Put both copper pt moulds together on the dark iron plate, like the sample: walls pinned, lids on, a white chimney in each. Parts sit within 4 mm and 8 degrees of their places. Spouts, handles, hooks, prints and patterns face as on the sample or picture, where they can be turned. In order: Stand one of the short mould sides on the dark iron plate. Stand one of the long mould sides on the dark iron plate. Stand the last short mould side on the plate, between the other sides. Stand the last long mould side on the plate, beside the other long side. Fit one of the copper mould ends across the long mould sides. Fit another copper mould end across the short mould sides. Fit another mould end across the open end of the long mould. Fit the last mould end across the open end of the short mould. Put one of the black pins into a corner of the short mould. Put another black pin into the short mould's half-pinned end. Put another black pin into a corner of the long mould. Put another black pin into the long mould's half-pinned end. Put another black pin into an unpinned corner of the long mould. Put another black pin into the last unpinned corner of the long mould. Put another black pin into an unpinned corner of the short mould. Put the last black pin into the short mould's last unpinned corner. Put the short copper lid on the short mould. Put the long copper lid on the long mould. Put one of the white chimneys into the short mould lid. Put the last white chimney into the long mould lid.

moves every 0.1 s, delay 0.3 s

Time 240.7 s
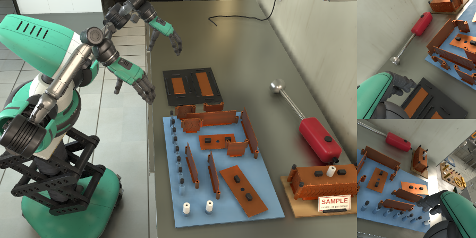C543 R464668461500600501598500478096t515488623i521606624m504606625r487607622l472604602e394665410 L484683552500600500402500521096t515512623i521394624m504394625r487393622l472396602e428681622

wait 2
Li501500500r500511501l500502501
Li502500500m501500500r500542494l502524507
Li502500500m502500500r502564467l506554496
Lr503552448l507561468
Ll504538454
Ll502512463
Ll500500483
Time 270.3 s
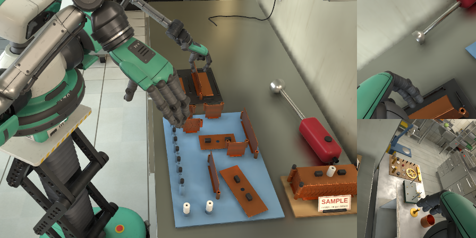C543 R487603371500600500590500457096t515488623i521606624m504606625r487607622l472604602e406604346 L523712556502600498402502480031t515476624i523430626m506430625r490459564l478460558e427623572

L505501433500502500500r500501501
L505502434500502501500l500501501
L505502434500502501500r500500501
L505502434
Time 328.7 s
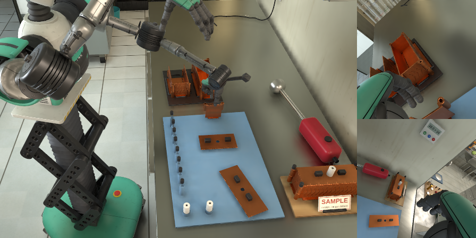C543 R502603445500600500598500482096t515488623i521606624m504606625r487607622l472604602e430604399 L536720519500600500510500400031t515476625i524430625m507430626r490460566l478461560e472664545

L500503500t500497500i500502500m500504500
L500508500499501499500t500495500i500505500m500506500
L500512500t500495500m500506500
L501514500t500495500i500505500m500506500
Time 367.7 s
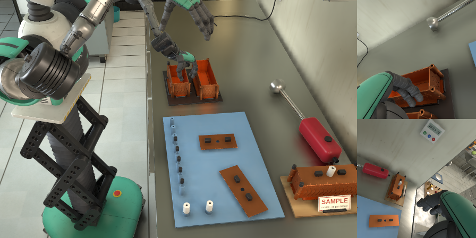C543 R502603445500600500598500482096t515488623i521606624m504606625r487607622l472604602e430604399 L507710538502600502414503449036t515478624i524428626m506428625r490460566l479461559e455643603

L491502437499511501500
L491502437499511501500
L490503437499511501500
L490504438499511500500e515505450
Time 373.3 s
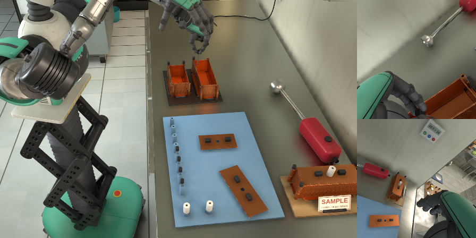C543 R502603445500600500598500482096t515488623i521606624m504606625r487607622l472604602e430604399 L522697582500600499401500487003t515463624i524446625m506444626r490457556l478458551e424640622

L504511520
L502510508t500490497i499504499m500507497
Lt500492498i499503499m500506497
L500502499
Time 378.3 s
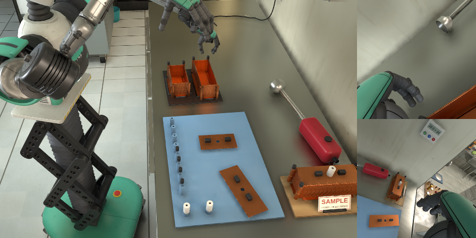C543 R502603445500600500598500482096t515488623i521606624m504606625r487607622l472604602e430604399 L533711596502600503401503487036t515479624i524428625m506427625r490459562l479460557e430642620

L484500437r500500502l500500501e522498490
L485501436r500500502
L486500437499501500500l501501501
L484502437
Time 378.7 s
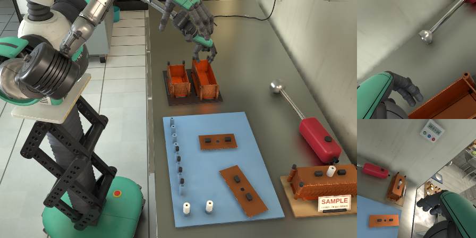C543 R502603445500600500598500482096t515488623i521606624m504606625r487607622l472604602e430604399 L526709570502600502401502487036t515479625i524428625m506427625r490459564l478460559e437642617

L484502437
L485501437e536503469
L485501437e536501465
L485501437
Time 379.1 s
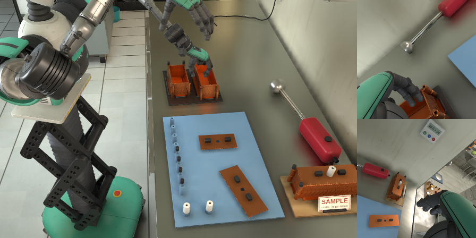C543 R502603445500600500598500482096t515488623i521606624m504606625r487607622l472604602e430604399 L520710543502600502401502487036t515479625i524428625m506427625r490460566l479461560e450644608

L484502437499501501500
L484502437e529507452
L484502437e526506447
L485502437e522507444
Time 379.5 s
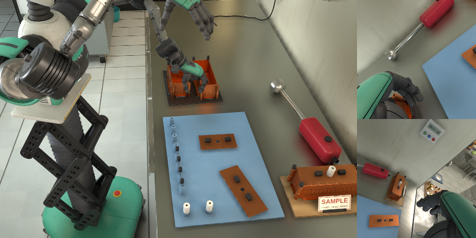C543 R502603445500600500598500482096t515488623i521606624m504606625r487607622l472604602e430604399 L513711517502600501401502487036t515479625i524428625m506427625r490460566l479461560e464646591

L485503437e517507442
L484504438e511510443
L485504439499500500500e506508442
L486505442e501507445
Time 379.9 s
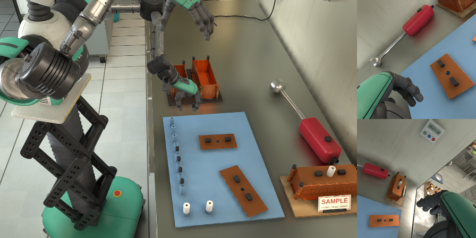C543 R502603445500600500598500482096t515488623i521606624m504606625r487607622l472604602e430604399 L506712490501600501401501488036t515479625i524428625m506427625r490460566l479461560e474649568

L487506451499501500500e497508453
L490506462e495507464
L494507477499500500500e496505478
L497508489
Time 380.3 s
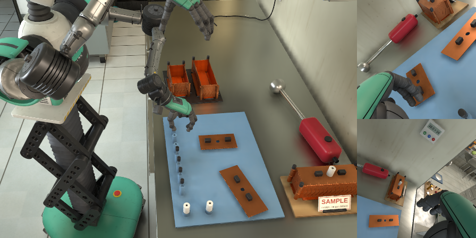C543 R502603445500600500598500482096t515488623i521606624m504606625r487607622l472604602e430604399 L500714465500600500401500488036t515479625i524428625m506427625r490460566l479461560e475652545

hold
L501501500
hold
hold
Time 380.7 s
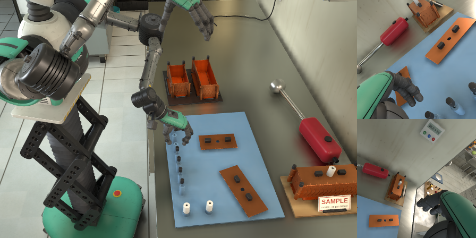C543 R502603445500600500598500482096t515488623i521606624m504606625r487607622l472604602e430604399 L497717456500600500401500488036t515479625i524428625m506427625r490460566l479461560e473654538

L499504500t500497500i499502500m500502500
L499508500t500494500i499505500m500505500
L500512500
L500513500500501500500t500495500i500504500m500505500
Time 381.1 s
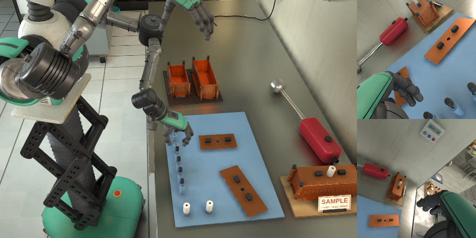C543 R502603445500600500598500482096t515488623i521606624m504606625r487607622l472604602e430604399 L498717456500600499401500488036t515479625i524428625m506427625r490460566l479461560e473654538

L499511500t500495500i500504500m500505500
L500507500i500504500m500505500
L500504500t500496500i500504500m500505500
Lt500495500i500504500m500505500
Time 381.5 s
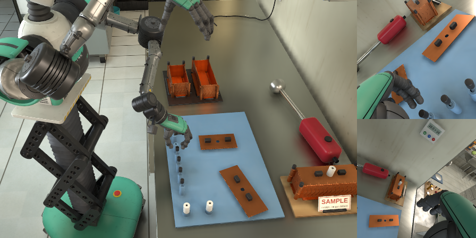C543 R502603445500600500598500482096t515488623i521606624m504606625r487607622l472604602e430604399 L498722456500600499401500489024t515472625i523433625m506433625r490460566l479461560e472657538

Lt500495500i500504500m500505500
Lt500495500i500505500m500505500
Lt500495500i500505500m500505500
Lt500499500i500505500m500501500
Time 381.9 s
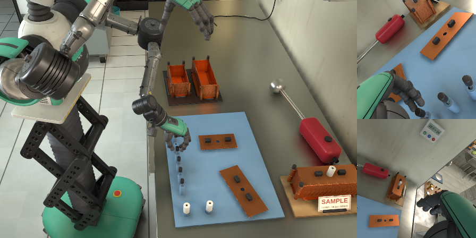C543 R502603445500600500598500482096t515488623i521606624m504606625r487607622l472604602e430604399 L498724456500600499401500489013t515467625i523438625m506439625r490460566l479461560e472657538

Li500505500m500499500
Lt500494498i500501499m500503498
L500498500t501488496i499502498m500506497r500500498l500500498
L500495500t501487496i499503498r500500497
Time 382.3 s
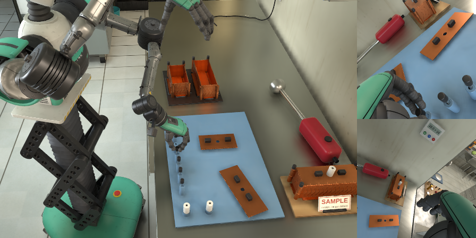C543 R502603445500600500598500482096t515488623i521606624m504606625r487607622l472604602e430604399 L498724456500600499401500489007t515465625i524443626m506442626r490460566l479461560e472657538

L500488500l501500497
L500482500t501490497i499505499r500500497
L500471500m499506498r500500497l501499497e504484502
L500463501
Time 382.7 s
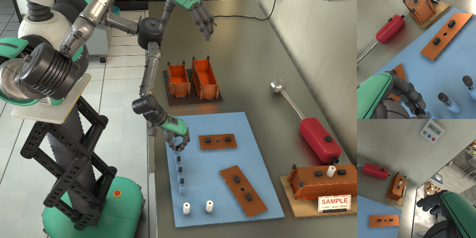C543 R502603445500600500598500482096t515488623i521606624m504606625r487607622l472604602e430604399 L498723456500600499401500489005t515462624i524443625m507442625r490460564l479461558e473656538

L503464507r500500497l500500498
L506472517l500500498
L512478533t501489497i499505498r500499497l500500498
L518482548500499500500e503489547
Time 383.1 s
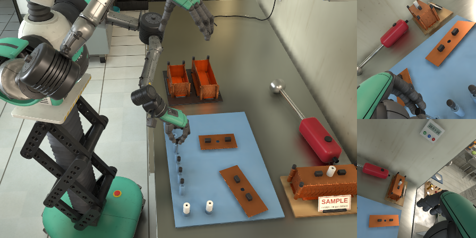C543 R502603445500600500598500482096t515488623i521606624m504606625r487607622l472604602e430604399 L498710456500600499401500489005t515462624i524443626m506443625r490460561l480460555e474650540

L522487557l500499498e500488554
L524491561t501490496r499499498e495490557
L524495563t501489496e489496559
L524494563t501490496r499499499l500499499e484495557
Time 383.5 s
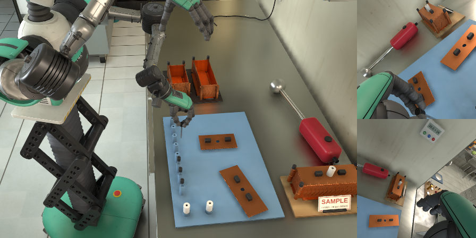C543 R502603445500600501598500482096t515488623i521606624m504606625r487607622l472604602e430604399 L504701472501600499401500488004t515462625i524444625m506443625r491459558l479460553e476645558

L524497563t501489496m500506497r500498499e481494551
L524499563501499501500t501488496i499506498m500507497
L524500563t501486495i499507497m500508496
L524500562500499500500
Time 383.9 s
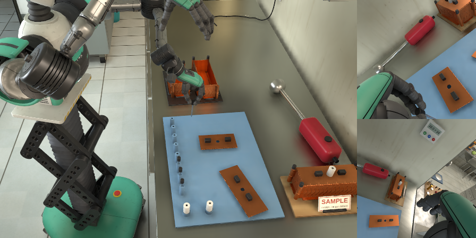C543 R502603445500600500598500482096t515488623i521606624m504606625r487607622l472604602e430604399 L514699498501600499401500488004t515462624i524444625m506443626r490458556l478459551e469643582

L524501562e472497537
L524501563i498505498e473496531
L523501561e475498526
L521502557e479498520
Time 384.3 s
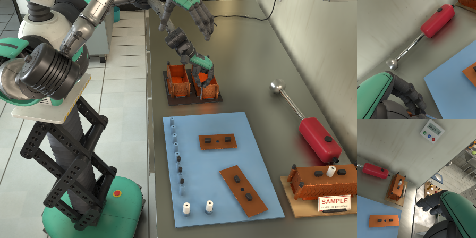C543 R502603445500600500598500482096t515488623i521606624m504606625r487607622l472604602e430604399 L524699524500600499401500487004t515462624i524445625m506443625r490457556l478459551e459643600

L518504547500499499500e484501514
L514505535e489502509
L508508520
L503509508t501491497i499504499m500506498
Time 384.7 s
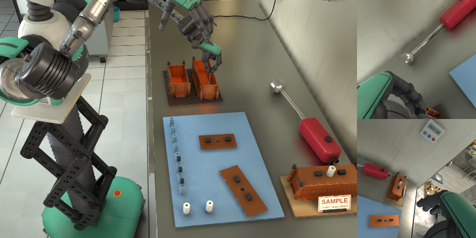C543 R502603445500600500598500482096t515488623i521606624m504606625r487607622l472604602e430604399 L534700549500600499401500487004t515462624i524444625m506443625r490457556l478459551e450642609

L500506502501500500500
hold
Lm499506497
hold
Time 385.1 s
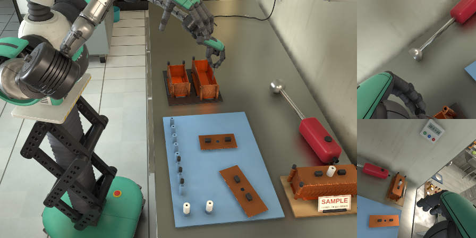C543 R502603445500600500598500482096t515488623i521606624m504606625r487607622l472604602e430604399 L537703557501600499401501486004t516462624i524444625m507443626r490457556l478459551e448643610

L500500499
L503500496500500499500
L507501493501500498500
L509502490501500497500
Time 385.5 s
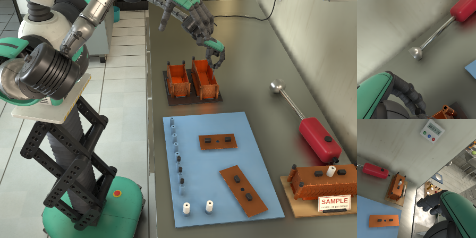C543 R502603445500600500598500482096t515488623i521606624m504606625r487607622l472604602e430604399 L537703557501600500401501486004t516462624i524444625m506443625r490457556l478459551e448643610

L509503489501500497500
L508503490501500497500
L506503493501500498500
L503504497
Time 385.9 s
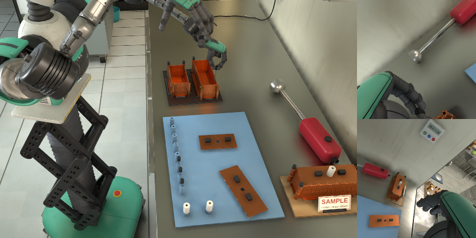C543 R502603445500600500598500482096t515488623i521606624m504606625r487607622l472604602e430604399 L540704554504600501401504486004t516462624i524444625m506443625r490457556l478459551e451644607

L500504500
L499505501
L500506500
L500505500
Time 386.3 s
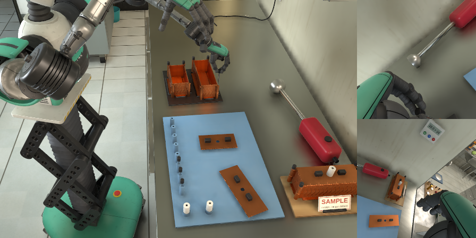C543 R502603445500600500598500482096t515488623i521606624m504606625r487607622l472604602e430604399 L542706551506600502401506487004t516462624i524444625m506443625r490457556l478459551e453644605

L500504500
hold
Lt499491497
hold
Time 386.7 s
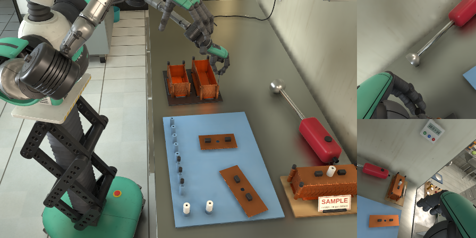C543 R502603445500600500598500482096t515488623i521606624m504606625r487607622l472604602e430604399 L542708551506600502401506487004t516462624i524444625m506443625r490457556l478459551e453645605

hold
L500505500
L500510499
L499517499
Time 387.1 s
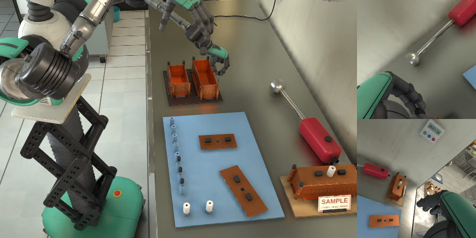C543 R502603445500600500598500482096t515488623i521606624m504606625r487607622l472604602e430604399 L542708552506600502401506487004t515462624i524444625m506443625r490457556l478459551e453645605

L499521500
L500523500
L500522500
L500517500e502504497
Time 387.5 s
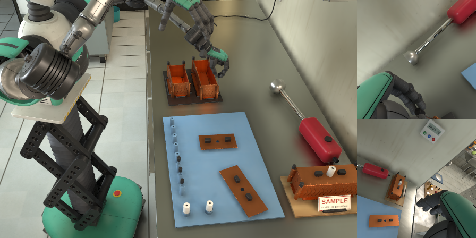C543 R502603445500600500598500482096t515488623i521606624m504606625r487607622l472604602e430604399 L542714551506600502401506487004t515462624i524444625m506443625r490457556l478459551e454648604

L500512500e502500498
L500505500
hold
hold
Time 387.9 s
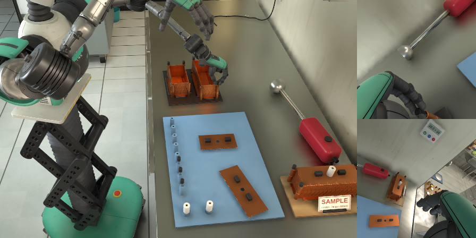C543 R502603445500600500598500482096t515488623i521606624m504606625r487607622l472604602e430604399 L542722551506600502401506487004t515462624i524444625m506443625r490457556l478459551e455649603

hold
L500501500t500493498i499504499m500505498
L500502500t500498499i500501499m500502499
L500501499t500501500i500499500m500499500
L499498500t500501500i500498500m500498500
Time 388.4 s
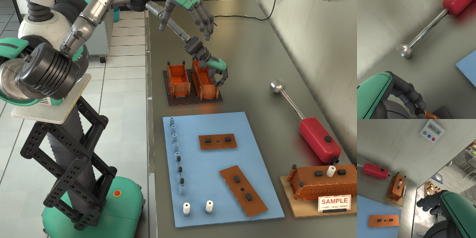C543 R502603445500600500598500482096t515488623i521606624m504606625r487607622l472604602e430604399 L542723551506600502401506487004t515462624i524444625m506443625r490457556l478459551e455649603

L499492500t500502500i500498500m500498500
L500485500t500502500i500498500m500498500
L499479498t500506500i500494500m500494500r500501501l500501501
L497476493t500511500i500489500m500490500r500501502l501502503
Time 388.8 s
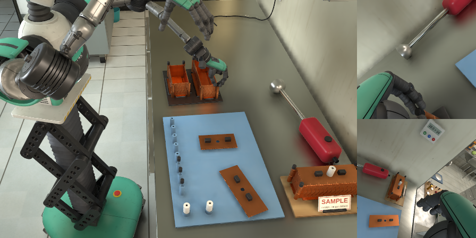C543 R502603445500600500598500482096t515488623i521606624m504606625r487607622l472604602e430604399 L542723551506600502401506487008t515464624i524442625m506441626r490457556l478459551e455649603

L492478480500501500500t500512500i500488500m500489500r500502506l500502505
L487483466500503500500r500501504
L482488452500504501500r500502506
L478492443500504501500t500502500r500501505l501500502e517498481
